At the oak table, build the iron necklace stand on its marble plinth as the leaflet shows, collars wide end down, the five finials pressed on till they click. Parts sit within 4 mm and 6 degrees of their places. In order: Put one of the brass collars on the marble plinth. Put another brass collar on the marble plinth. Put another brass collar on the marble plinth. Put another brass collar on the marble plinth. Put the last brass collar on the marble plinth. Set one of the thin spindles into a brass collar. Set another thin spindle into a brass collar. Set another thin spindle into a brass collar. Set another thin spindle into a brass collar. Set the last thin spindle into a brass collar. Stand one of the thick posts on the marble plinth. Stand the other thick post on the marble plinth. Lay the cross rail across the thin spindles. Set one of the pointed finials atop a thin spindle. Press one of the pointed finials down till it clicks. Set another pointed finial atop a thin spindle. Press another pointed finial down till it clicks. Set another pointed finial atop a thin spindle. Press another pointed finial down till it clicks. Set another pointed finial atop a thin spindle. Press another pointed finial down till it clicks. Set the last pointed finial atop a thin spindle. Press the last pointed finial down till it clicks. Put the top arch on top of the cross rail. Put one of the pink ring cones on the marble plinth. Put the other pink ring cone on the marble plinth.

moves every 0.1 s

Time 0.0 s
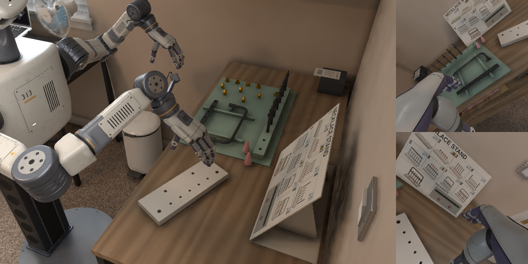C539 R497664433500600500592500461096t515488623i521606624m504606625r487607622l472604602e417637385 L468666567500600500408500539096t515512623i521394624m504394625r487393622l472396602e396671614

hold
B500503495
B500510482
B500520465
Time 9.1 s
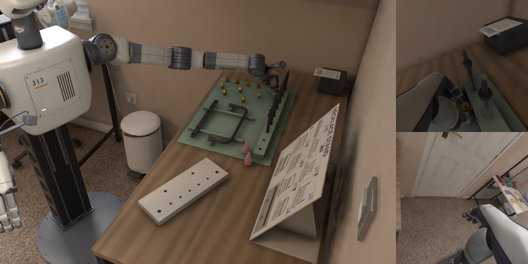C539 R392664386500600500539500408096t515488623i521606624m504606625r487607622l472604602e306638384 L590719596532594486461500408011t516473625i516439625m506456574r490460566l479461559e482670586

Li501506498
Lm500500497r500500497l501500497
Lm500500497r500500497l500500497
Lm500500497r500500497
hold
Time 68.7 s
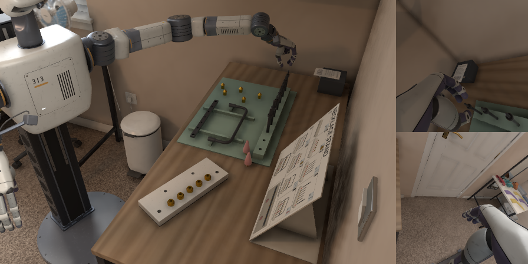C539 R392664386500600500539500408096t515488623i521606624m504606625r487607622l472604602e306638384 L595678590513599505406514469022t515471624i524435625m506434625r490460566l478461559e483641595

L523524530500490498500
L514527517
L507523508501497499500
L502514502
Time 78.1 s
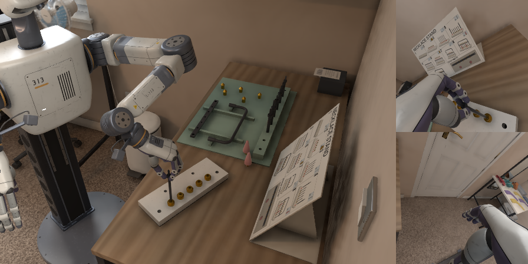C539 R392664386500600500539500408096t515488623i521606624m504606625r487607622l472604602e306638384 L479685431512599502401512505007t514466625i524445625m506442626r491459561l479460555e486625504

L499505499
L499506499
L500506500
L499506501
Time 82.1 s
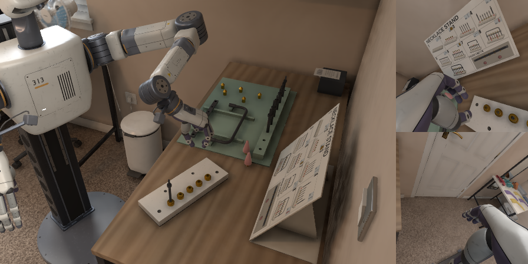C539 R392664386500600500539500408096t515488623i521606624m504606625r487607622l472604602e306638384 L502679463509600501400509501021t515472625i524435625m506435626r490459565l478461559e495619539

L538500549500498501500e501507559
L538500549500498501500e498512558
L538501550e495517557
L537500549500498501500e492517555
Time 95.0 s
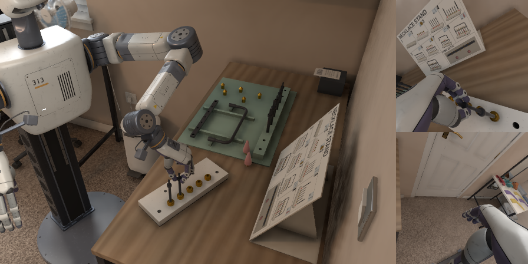C539 R392664386500600500539500408096t515488623i521606624m504606625r487607622l472604602e306638384 L486695439500600500400500505008t515467625i524443626m506443626r490459561l478459555e490623514

Lt500504500i500495500m500495500
Lt500506500i500492500m500492500r500500502l500500501
Lt500504500i500494500m500494500l500500502
Lt500501500i500497500m500497500
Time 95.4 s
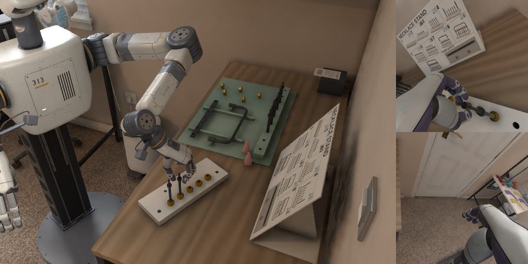C539 R392664386500600500539500408096t515488623i521606624m504606625r487607622l472604602e306638384 L486695439500600500400500505021t515472625i524436626m506435626r490459562l478460556e490623514

Lt500500499i500499500m500499500r500500502l500500502
L500492500r500500502
L501482501r500500502
L506469508r500500502l501500501
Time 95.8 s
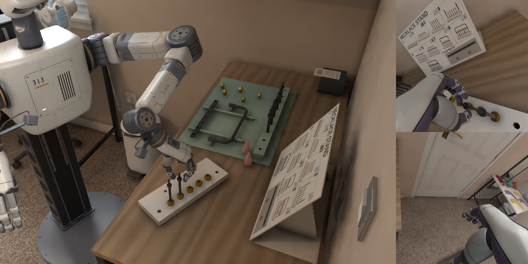C539 R392664386500600500539500408096t515488623i521606624m504606625r487607622l472604602e306638384 L486693439500600501400500505022t515472624i524435626m506435626r490459564l478460558e490622515

L514463518
L525468531r500501501l501501501
L532481541500501500500
L536494547
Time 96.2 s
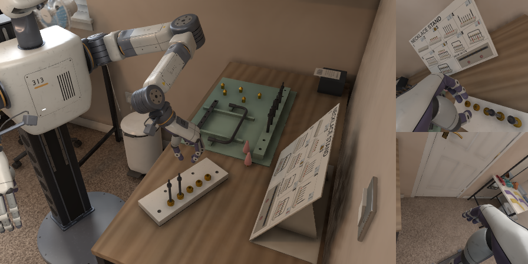C539 R392664386500600500539500408096t515488623i521606624m504606625r487607622l472604602e306638384 L494681449500600500400500505022t515472624i524435626m506435626r490460566l479460559e493617529

R501500500 L538499548500501500500l500501501e507502558
L538500549500501500500
L538499548
L537499548500501500500
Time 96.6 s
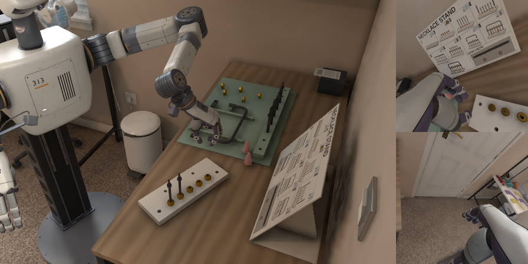C539 R392664386500600500539500408096t515488623i521606624m504606625r487607622l472604602e306638384 L508681468500600500400500507022t515472624i524435626m506435626r490460566l478461560e495619551

L537500548
L537500548e491510553
L538500549500501499500
L538499548
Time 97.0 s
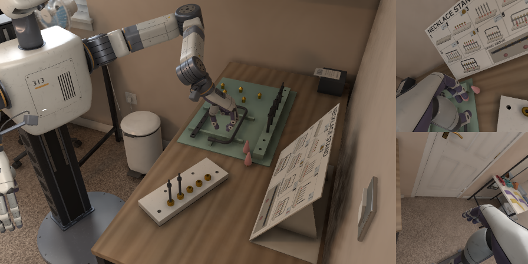C539 R392664386500600500539500408096t515488623i521606624m504606625r487607622l472604602e306638384 L523681486500600500400500508022t515472624i524435626m506435626r490460566l478461560e493624571

L537500549500501500500
L538500548
L538500548500501500500
L538500548e484512531
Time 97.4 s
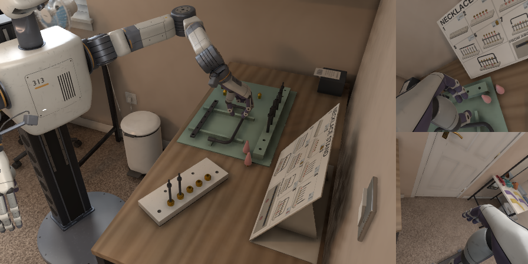C539 R392664386500600500539500408096t515488623i521606624m504606625r487607622l472604602e306638384 L537680505500600500400500509022t515472624i524435626m506435626r490460566l478461560e487631587

L537500548e485510526
L537500548500501499500e486509522
L537500549
L537500548
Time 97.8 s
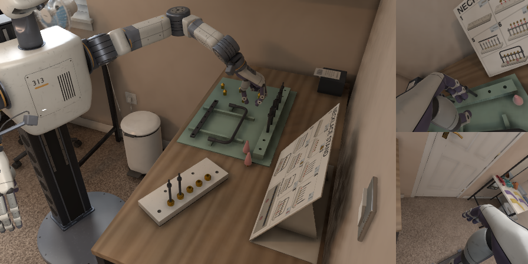C539 R392664386500600500539500408096t515488623i521606624m504606625r487607622l472604602e306638384 L552680523500600500401500511022t515472624i524435626m506435626r490460566l478461560e481635596

L538500549500501500500
L537499548
L537499548
L537499547
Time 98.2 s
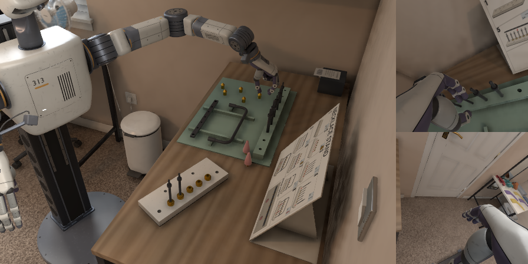C539 R392664386500600500539500408096t515488623i521606624m504606625r487607622l472604602e306638384 L566680542500600500401500512022t515472624i524435626m506435626r490460566l478461560e479637599

L537500547500501499500
L537500548
L537500548
L534505544e511493485
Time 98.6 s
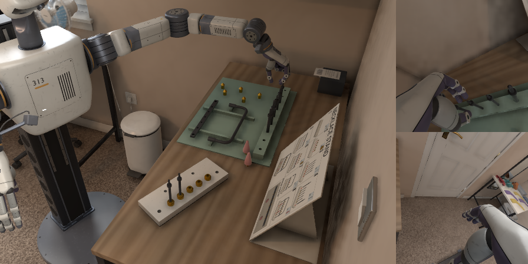C539 R392664386500600500539500408096t515488623i521606624m504606625r487607622l472604602e306638384 L580680560500600499401500513022t515472624i524435626m506435626r490460566l478461560e481636597

L530512538501501499500e512494483
L521517526
L511520514
L504515505500500500500
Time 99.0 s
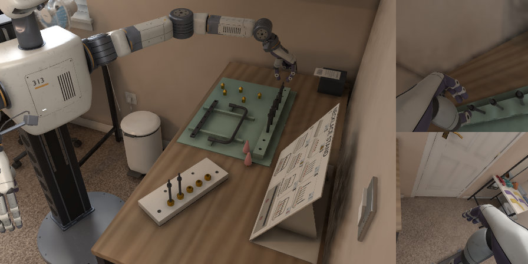C539 R392664386500600500539500408096t515488623i521606624m504606625r487607622l472604602e306638384 L589686571500600500401500514022t515472624i524435626m506435626r490460566l478461560e485635592

hold
hold
hold
hold
L500508499
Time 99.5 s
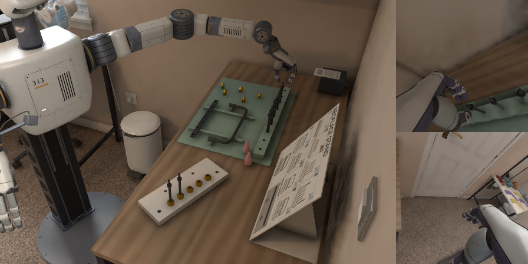C539 R392664386500600500539500408096t515488623i521606624m504606625r487607622l472604602e306638384 L589688571500600500401500514022t515472624i524435626m506435626r490460566l478461560e485636591

L500516498
L500521498
L501518499
L501511500
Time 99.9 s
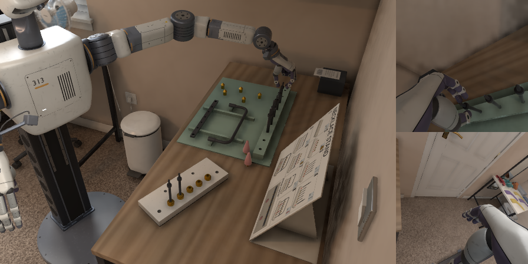C539 R392664386500600500539500408096t515488623i521606624m504606625r487607622l472604602e306638384 L589694571500600500401500514022t515472624i524435626m506435626r490460566l478461560e485637591

L500505500
hold
Lt500497501i500506500m500506500
hold
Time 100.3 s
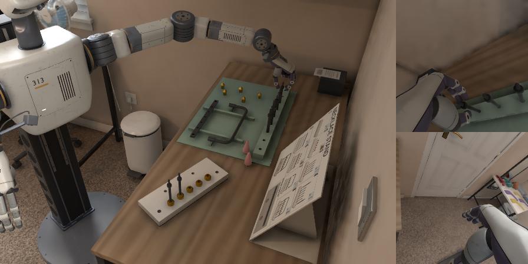C539 R392664386500600500539500408096t515488623i521606624m504606625r487607622l472604602e306638384 L589695571500600500401500514021t515471624i524436626m506436626r490460566l478461560e485637590

Lt500496501i500506500m500506500
Lt500494500i500506500m500506500
Lt500494500i500506500m500506500
Li500506499m500504499
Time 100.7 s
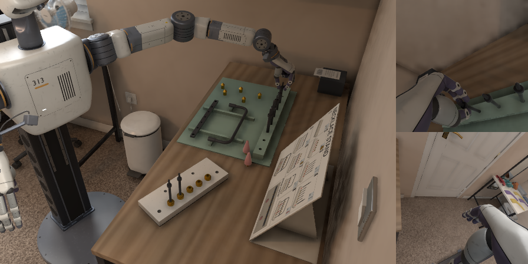C539 R392664386500600500539500408096t515488623i521606624m504606625r487607622l472604602e306638384 L589695571500600500401500514009t516467625i524444626m506443626r490460566l478461560e485637591

Lt500496499i500502499
Lt500492497i499502499m500503498r500500499l501499498
Lr500500497
Lt500493498l501500497
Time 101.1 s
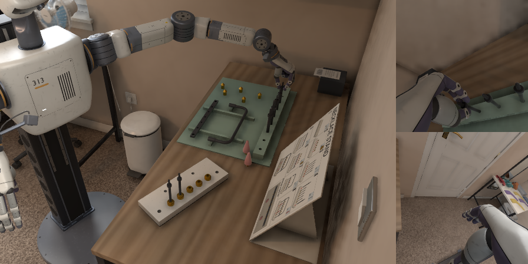C539 R392664386500600500539500408096t515488623i521606624m504606625r487607622l472604602e306638384 L590695571500600500401500514008t515466625i524444626m507443626r490460565l479461558e485637591

Lr500500497l500500497
hold
hold
L500489500r500499499l500499499
